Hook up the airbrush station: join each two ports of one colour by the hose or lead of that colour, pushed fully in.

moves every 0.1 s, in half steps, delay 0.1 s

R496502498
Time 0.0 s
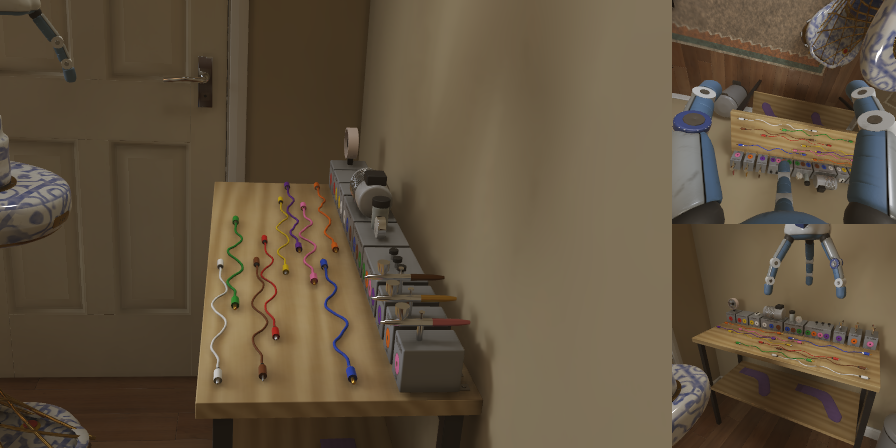C521 R381560549501600499520500598142t500418647i571541647m429541647e330514609

B502499502
R498502496 B507497506
B515494512
B522491518
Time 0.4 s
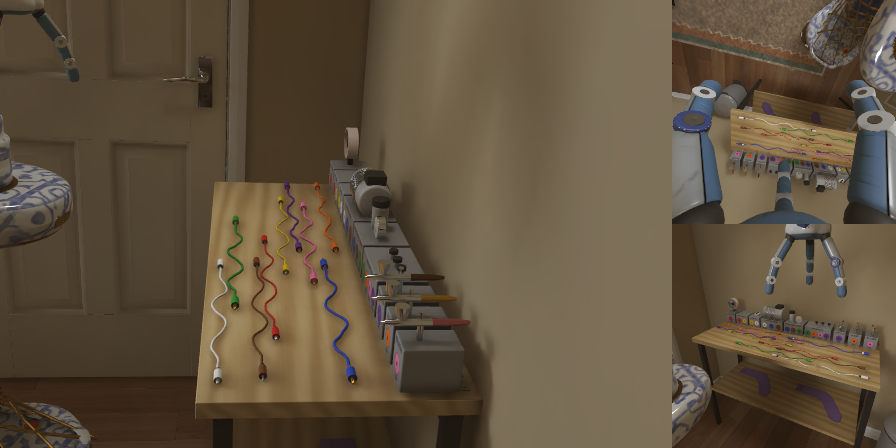C521 R383560548501600499519500598142t500418647i571541647m429541647e331514609

B528489523
B534486526
B541480525
B548476522
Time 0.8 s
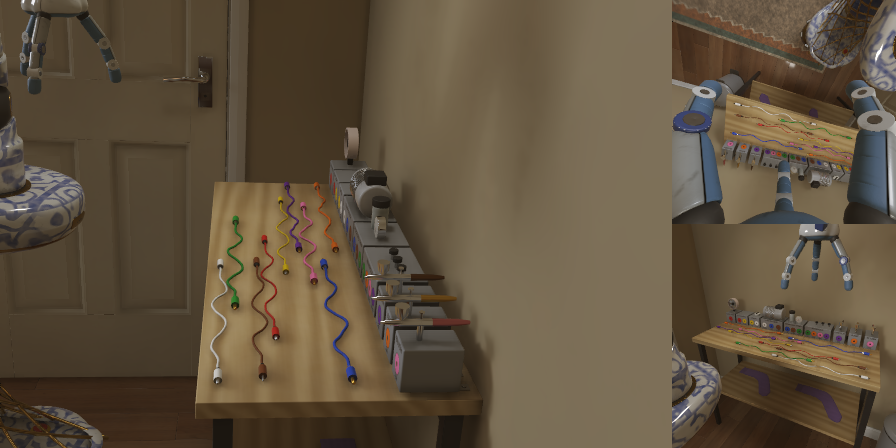C521 R404560551501600500508500600142t500418647i571541647m429541647e347514606

B555472518
B557471514
B556473519
B546482530
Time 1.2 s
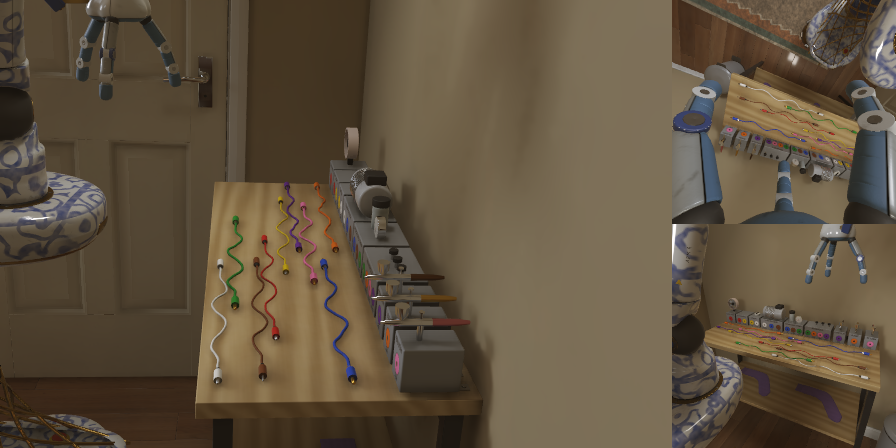C521 R427560545501600500502500600142t500418647i571541647m429541647e363514600

B536488533
B528491530
B523493525
B517495518
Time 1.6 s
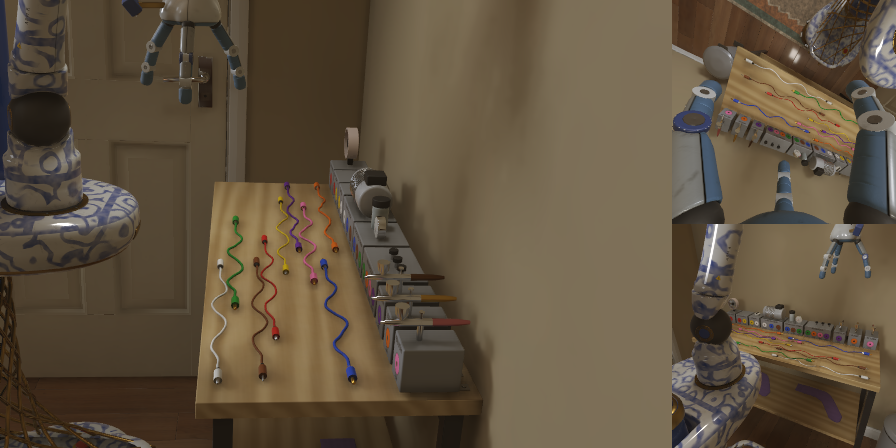C521 R450560548501600500493500600142t500418647i571541647m429541647e383514595

B511497512
hold
hold
hold
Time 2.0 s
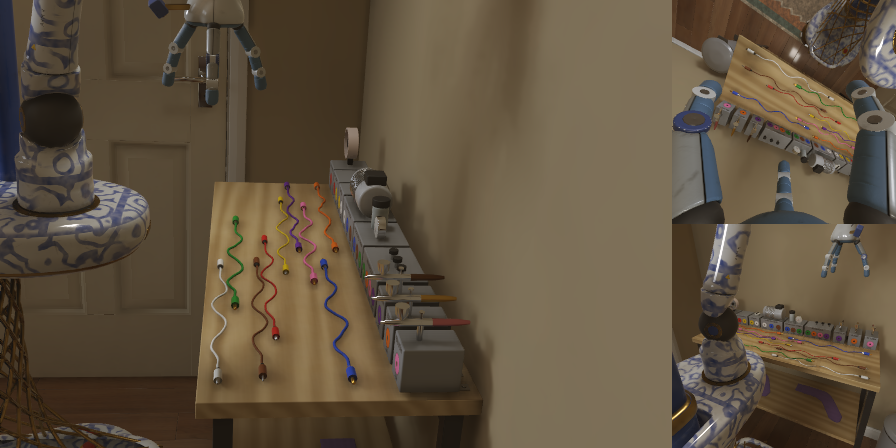C521 R456560549501600500490500600142t500418647i571541647m429541647e389514595

hold
hold
Rt500508500i493496500m507496500
Rt500520505i480489505m520489505
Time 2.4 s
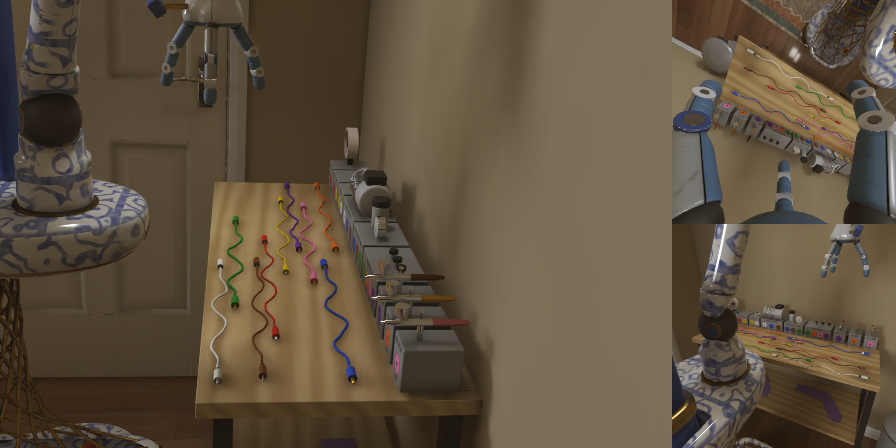C521 R456560550501600500490500600142t500419647i570541647m430541647e389514595

Rt500531505i468482505m532482505
Rt500529503i468482502m532482502
Rt500521500i469482498m531482498
Rt500515497i473484496m527484496
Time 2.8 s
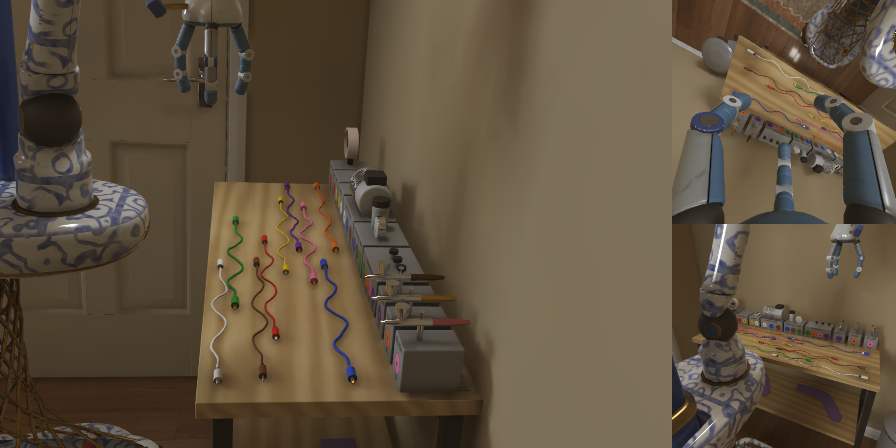C521 R456560550501600500490500600072t500452652i537521651m463521651e389514595

Rt500513495i479488496m521488496
hold
hold
hold
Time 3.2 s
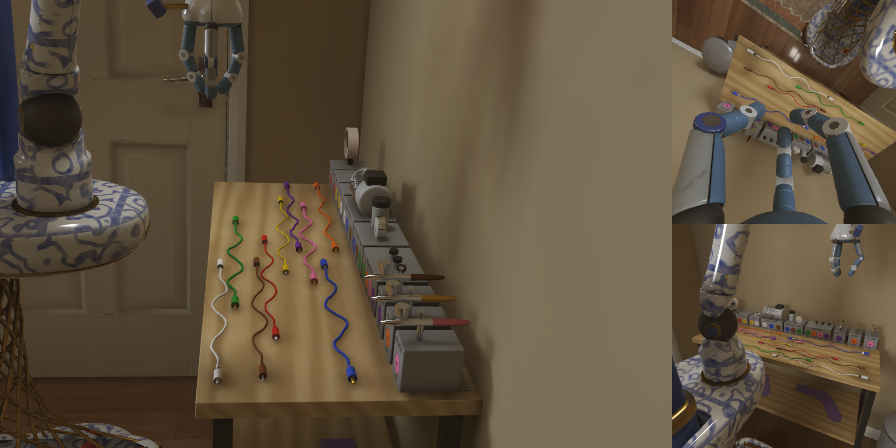C521 R456560549501600500490500600026t500468647i513508647m487508647e389514595

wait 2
R500504502
hold
R498504500
hold
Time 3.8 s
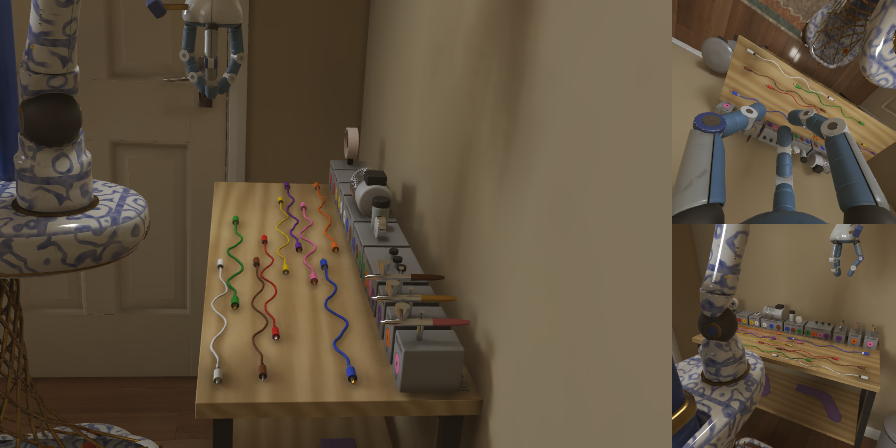C521 R456560550501600500490500600023t500468647i512507647m488507647e389514595

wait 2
R502504502
R507512504502500500500
R513522505502500502500
R521532508503500503500
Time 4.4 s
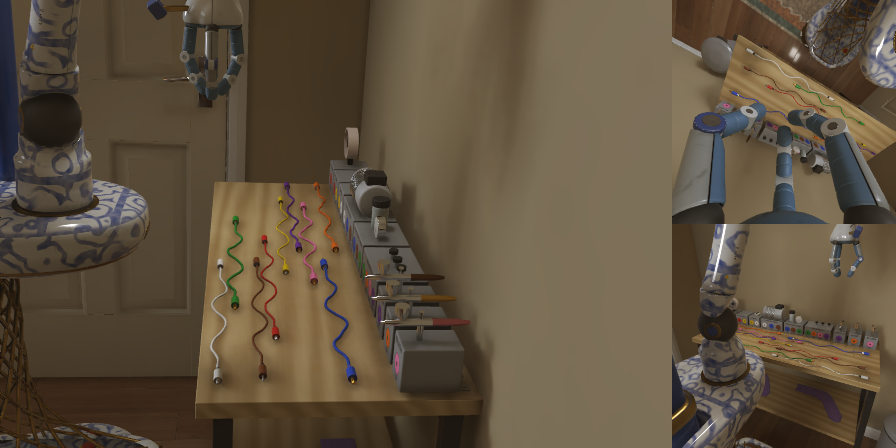C521 R456561550501600501490500600023t500468647i512507647m488507647e389514595

R528540514505500503500e526508495
R535550520505502505500e535510497
R540560525505502507500e540512496
R542570532504502509500e546514497
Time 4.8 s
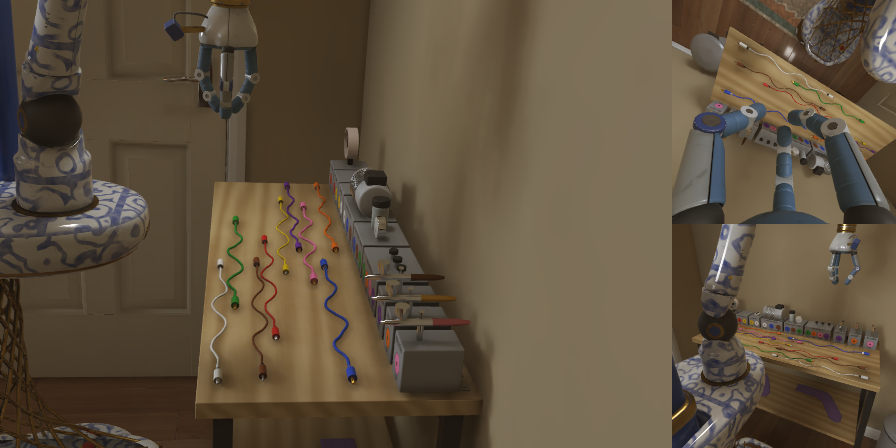C521 R462569553498600504491496599023t500468647i512507647m488507647e395515593

R545580540504502511500e553518503
R547588549501500513500e559520512
R546592555499500514500e563522522
R540596562494502517500e565524532
